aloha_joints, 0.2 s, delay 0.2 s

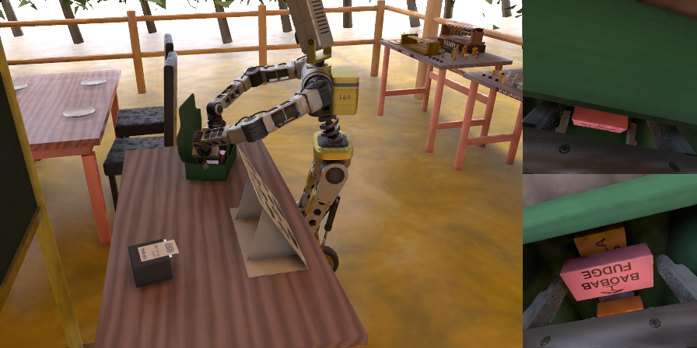R joints 80 10 -104 67 95 -60 -32, 506 14 48, 1 24 -97, -100 6 0, 110. L joints 71 36 -94 68 121 -56 -78, 514 115 46, -4 -62 -79, 100 -7 0, 88. Torso joints 462. Base. Camera 160 1927 906, 6 -89 -45, -100 -6 -2
[1.241, 0.624, -1.649, 1.189, 2.114, -0.970, -1.367, 0.80, 1.399, 0.183, -1.809, 1.164, 1.653, -1.049, -0.554, 1.00, 0.462, 0.000, 0.000, 0.000]

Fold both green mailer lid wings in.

[1.444, 0.722, -1.659, 1.365, 2.072, -1.068, -1.121, 0.77, 1.572, 0.262, -1.760, 1.302, 1.732, -1.184, -0.441, 0.97, 0.462, 0.000, 0.000, 0.000]
